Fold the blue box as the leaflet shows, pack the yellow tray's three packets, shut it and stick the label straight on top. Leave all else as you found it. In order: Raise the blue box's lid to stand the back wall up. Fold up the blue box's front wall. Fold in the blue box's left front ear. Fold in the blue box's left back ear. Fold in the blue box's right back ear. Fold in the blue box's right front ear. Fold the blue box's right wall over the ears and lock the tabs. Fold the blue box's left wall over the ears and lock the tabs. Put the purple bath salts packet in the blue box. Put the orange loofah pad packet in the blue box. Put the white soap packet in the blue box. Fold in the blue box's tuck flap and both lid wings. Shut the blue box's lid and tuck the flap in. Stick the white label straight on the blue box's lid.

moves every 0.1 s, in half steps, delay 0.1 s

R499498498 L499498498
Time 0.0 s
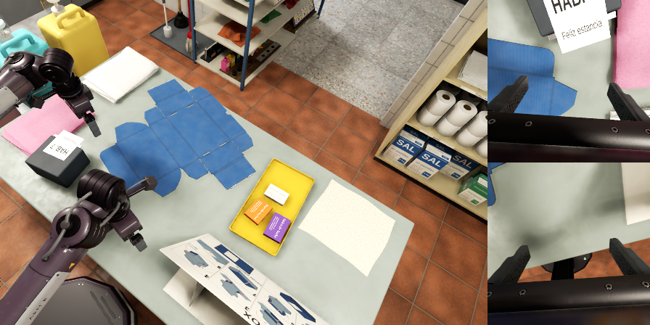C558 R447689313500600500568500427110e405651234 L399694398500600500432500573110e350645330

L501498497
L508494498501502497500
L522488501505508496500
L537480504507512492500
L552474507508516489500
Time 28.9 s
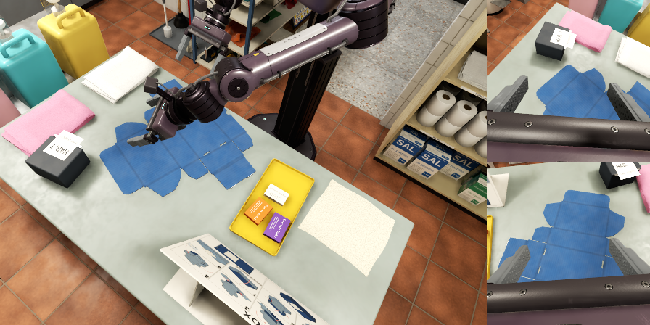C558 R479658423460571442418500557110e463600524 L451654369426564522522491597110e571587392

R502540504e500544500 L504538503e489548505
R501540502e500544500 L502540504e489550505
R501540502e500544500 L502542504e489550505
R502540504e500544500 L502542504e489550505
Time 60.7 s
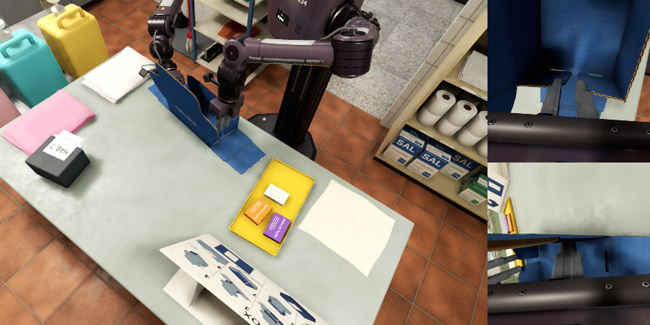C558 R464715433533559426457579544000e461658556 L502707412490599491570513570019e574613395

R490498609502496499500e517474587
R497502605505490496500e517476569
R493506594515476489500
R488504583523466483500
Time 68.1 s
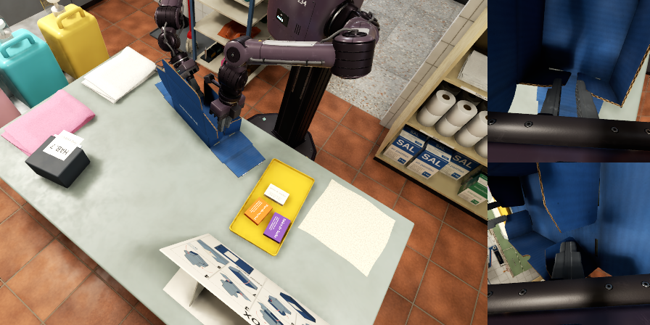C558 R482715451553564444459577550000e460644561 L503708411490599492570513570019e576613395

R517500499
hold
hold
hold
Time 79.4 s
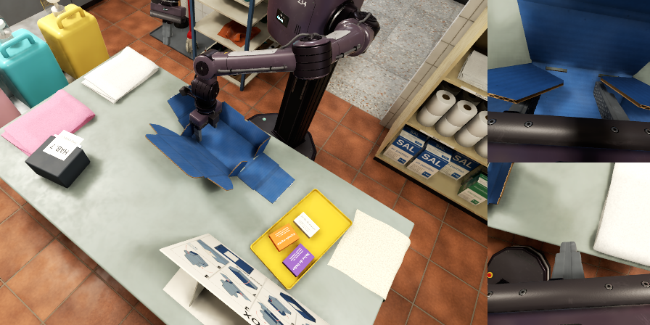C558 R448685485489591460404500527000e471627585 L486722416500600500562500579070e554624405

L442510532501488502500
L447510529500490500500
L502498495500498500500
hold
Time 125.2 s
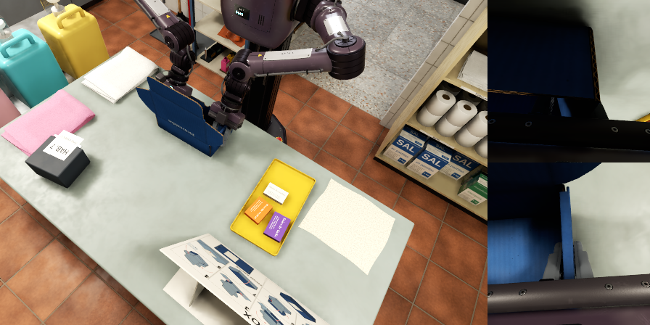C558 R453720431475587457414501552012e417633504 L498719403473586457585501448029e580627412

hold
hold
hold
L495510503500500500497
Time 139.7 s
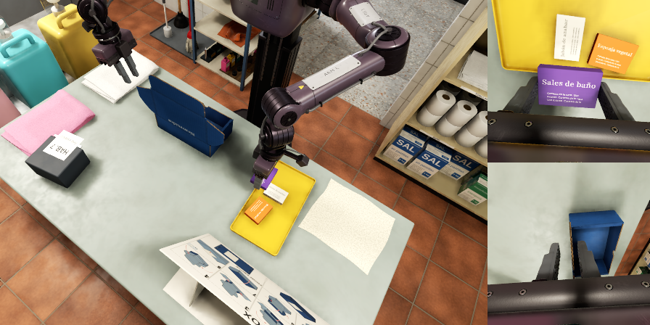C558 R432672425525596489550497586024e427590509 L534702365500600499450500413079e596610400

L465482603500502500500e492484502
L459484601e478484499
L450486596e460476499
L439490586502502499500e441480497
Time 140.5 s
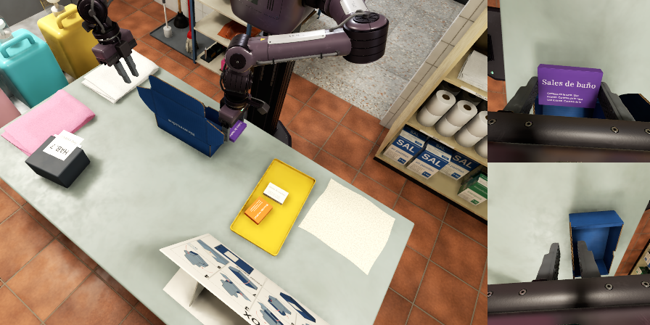C558 R432672425525596489550497586024e427590508 L509699403501600500448500414079e580604401

L408502554501502502500e402510517
L408502554e404508526
L409502556e403494537
L410502553e402492546
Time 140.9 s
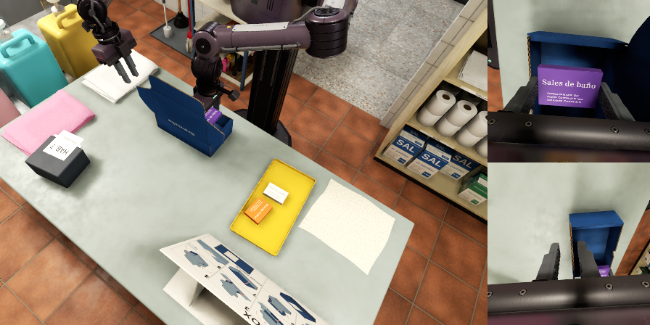C558 R432672425525596489550497586024e427590509 L488700415501600500448501415079e559605404

L412500553e407502551
L436500541
L475500516
L500498500
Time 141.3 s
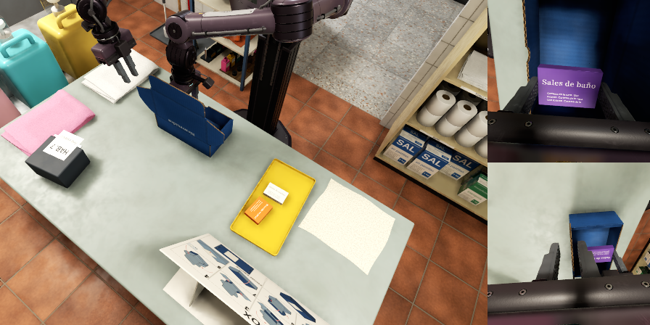C558 R431672426525596488550497586024e427590509 L471700425501600500448500415079e540604414

hold
hold
hold
hold
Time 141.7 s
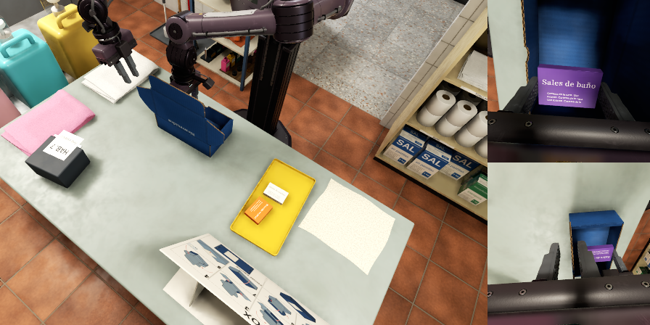C558 R432672425525596489550497586024e427590508 L471700424500600500448500415079e540604414

L501500497
L502500495
hold
hold
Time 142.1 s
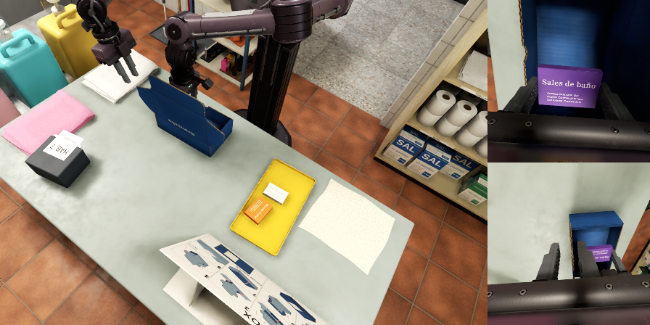C558 R432672426525596489550497586024e427590509 L471700424500600500448500415079e540605414

hold
L503504501
L503532501
L503562501500502500500
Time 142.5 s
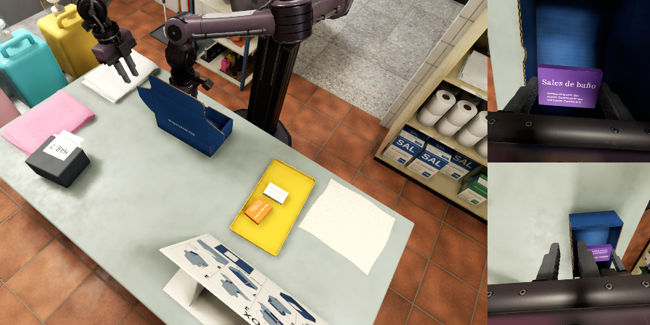C558 R432672426525596489550497586024e427590509 L471702424500600500448500415079e540605414

L504578500
L503576501
L503558501
L504534503498500501508
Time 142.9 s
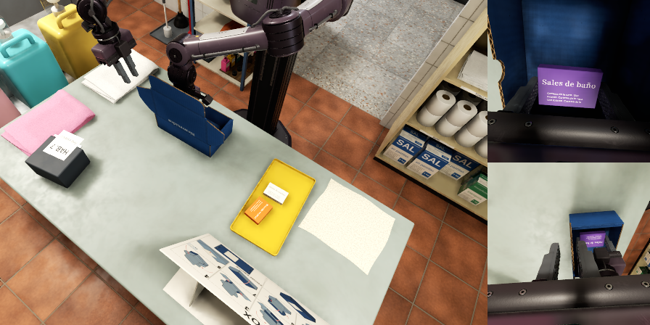C558 R432672425525596489550497586024e427590509 L471718424501600500447501415079e537614414

L505514502
L504502500
hold
hold
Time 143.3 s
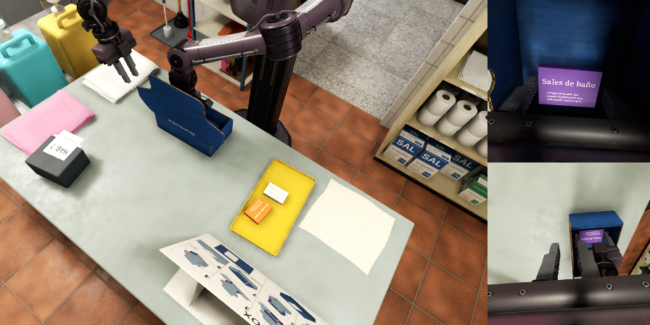C558 R432672426525596489550497586024e427590509 L471721424500600499447500415087e536617415

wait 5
L504498500
hold
hold
hold
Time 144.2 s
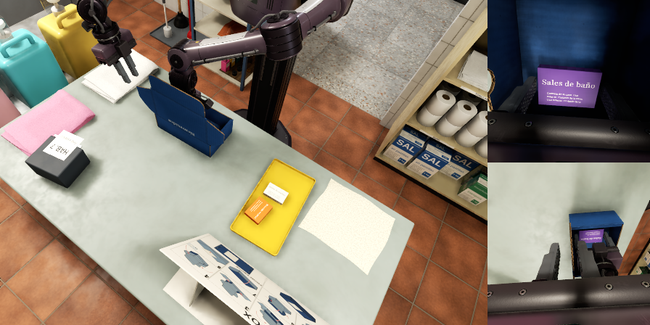C558 R432672425525596489550497586024e427590509 L471721424500600499447500415087e537617415

L503452501e503468501
L506406499
L517396494500496500500
L535412486500492500500
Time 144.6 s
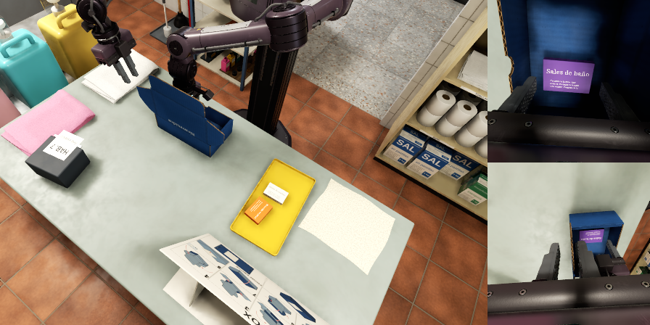C558 R432672426525596489550497586024e427590509 L472708423500600499447499415087e539610414

L562446466500486500500
L586480453502480499500e579488461
L597496448502478499500e589492463
L600498449500478500500e589496469
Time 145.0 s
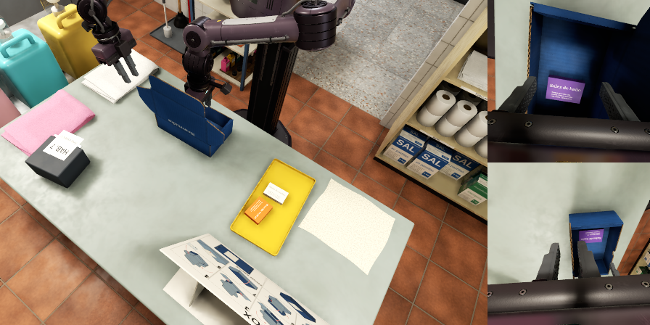C558 R432672425525596489550497586024e427590509 L486699415500600500458500409087e553603407

L596496450500478500500e590498475
L596496450500476500500e591500481
L594498447500476500500
L590498442500474500497
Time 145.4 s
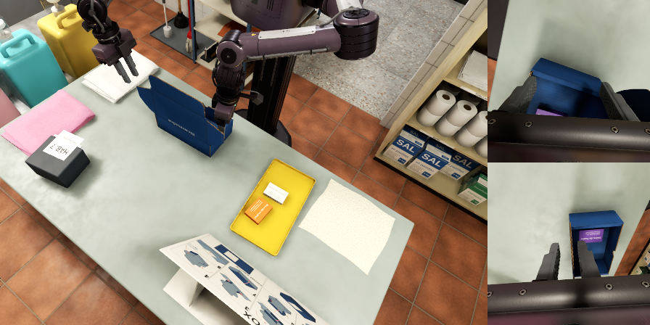C558 R432672425525596489550497586024e427590509 L507698404499600500475500403087e574602401

L579502429499466498500
L564506416499458498500
L545510408500452500500e520510500
L531514401500448500497
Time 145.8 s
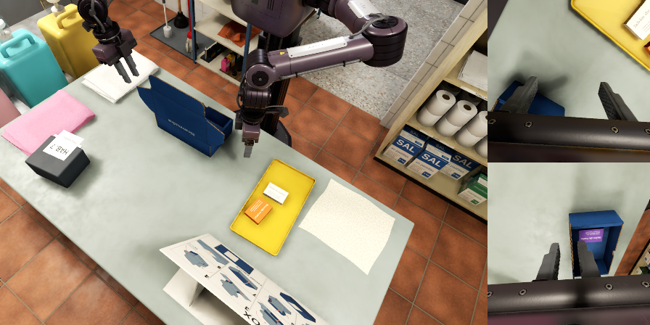C558 R432672425525596489550497586024e427590509 L523699387500600500503500400084e591605401

L522514397500446500500
L521514399500446500497
L521512399497446499500
L521514399497446499497
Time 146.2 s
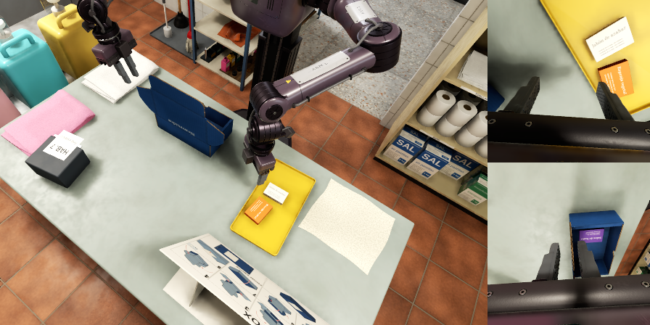C558 R432672425525596489550497586024e427590509 L529703364500600501543501410078e590608400

L521514399498444501500
L520514407498448501500e425526500
L511506444498470501500
L501496484498490501500
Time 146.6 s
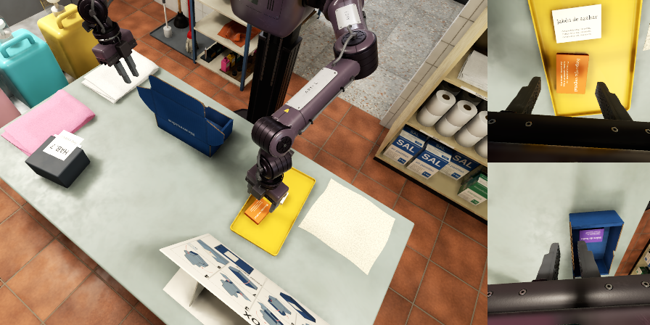C558 R432672425525596489550497586024e427590509 L533706342500600500575500433075e579614399

L502496504
L501498506499502498497
hold
L499498503500500500500
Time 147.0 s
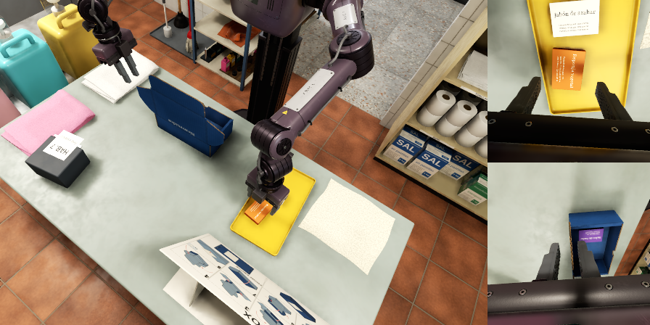C558 R432672425525596489550497586024e427590509 L533706341500600500575500434075e577614399

hold
L503504505
L508538512498500501497
L513572514
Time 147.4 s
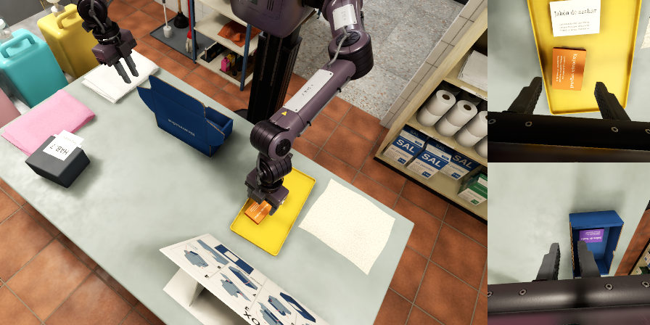C558 R432672425525596489550497586024e427590509 L533707341500600500576500435069e576614399

L510570511500500500497
L504548505
L499522503
L500504504
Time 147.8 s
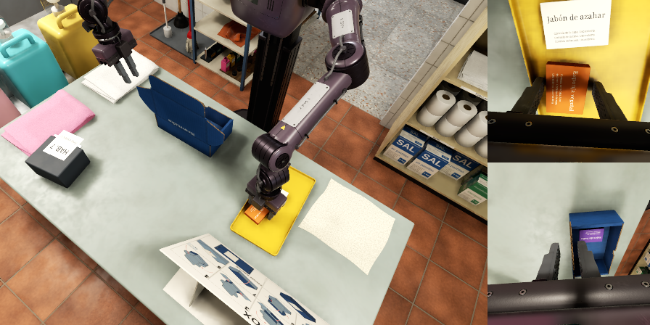C558 R432672425525596489550497586024e427590509 L535721343500600500576500435066e577622399

hold
L503496505500500500497
L502498504
L501498502500500500497
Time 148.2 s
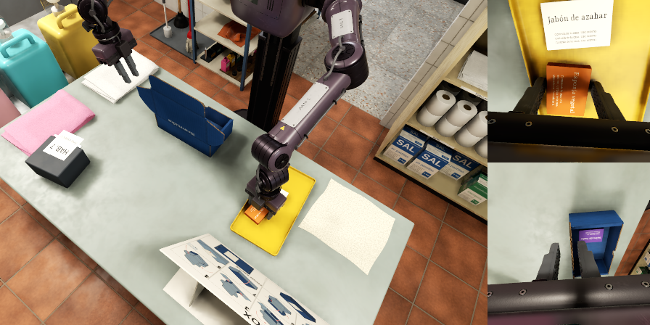C558 R432672425525596489550497586024e427590509 L535721343500600500576500435063e577622399

hold
L502498504500500500497
hold
L503498505500500500497
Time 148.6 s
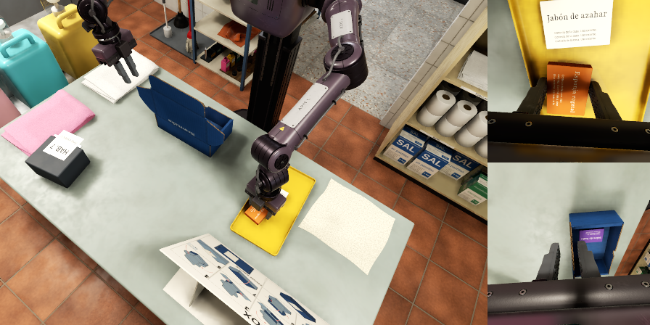C558 R432672425525596489550497586024e427590509 L534721343500600500576500434057e576622399

hold
L502498504500500500497
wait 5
L501498506
L499498507
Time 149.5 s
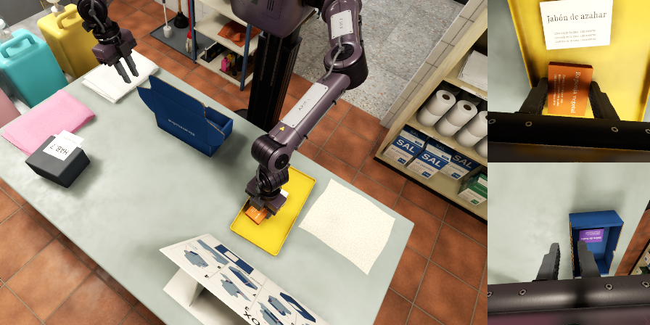C558 R432672425525596489550497586024e427590509 L535721343500600500576500434054e576622399

hold
hold
hold
L501460506
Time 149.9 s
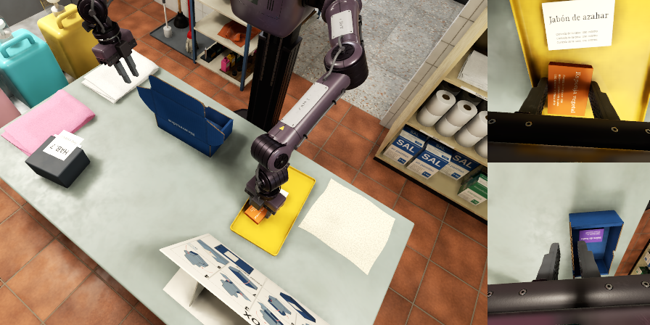C558 R432672425525596489550497586024e427590509 L534721343500600500576500434054e576622399

L500426513498506501500e516456501
L494426543498524501500e529446502
L488448574500544500500
L485464589500556500500
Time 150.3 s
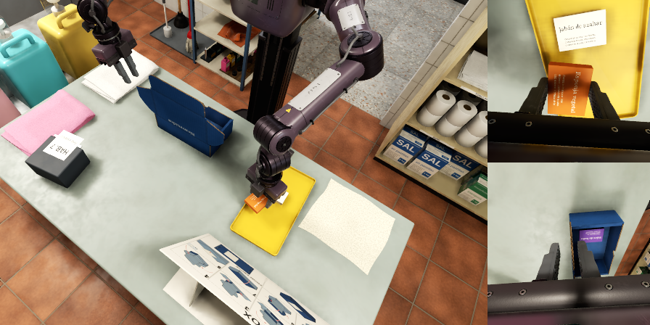C558 R432672425525596489550497586024e427589509 L533709349500600499566500425054e583613399

L481472595500560500500
L480480598502560499500
L480480598502560499500
L480478598500560500500e504478505
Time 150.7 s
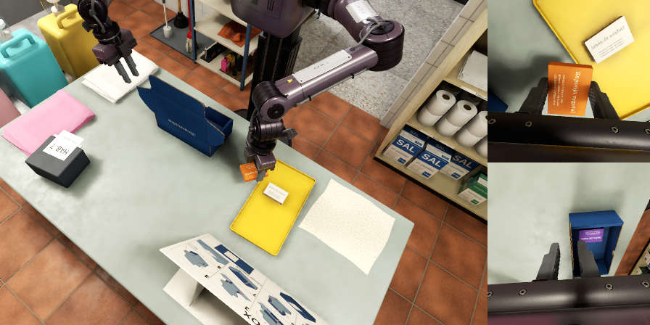C558 R432672425525596489550497586024e427590509 L529703370500600500526500404054e591607400

L475480598500560500500e491476504
L462482598500558500500
L449486593502552499500
L432492581502542499500
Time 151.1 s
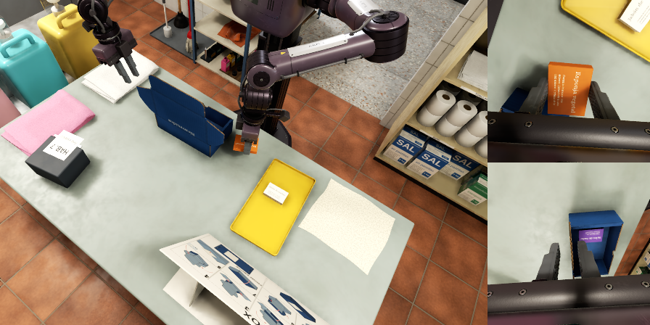C558 R432672425525596489550497586024e427590509 L521699391500600499482499402054e591602401

L420500569500534500500
L412502562500528500500e404494508
L409504556500524500500e399496515
L408504554500522500500e401504520
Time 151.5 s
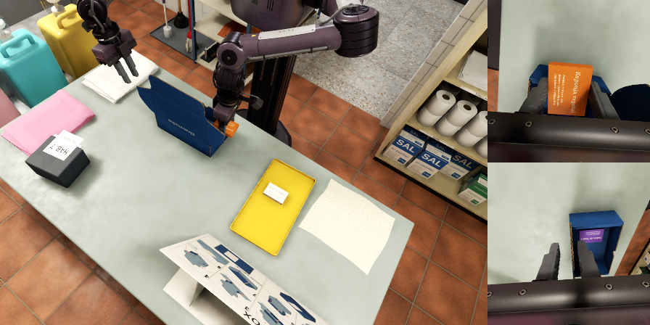C558 R432672425525596489550497586024e427590508 L503699406500600499457500410054e574601402

L414504552501520502500e409512523
L448500531e446506517
L485498511
hold
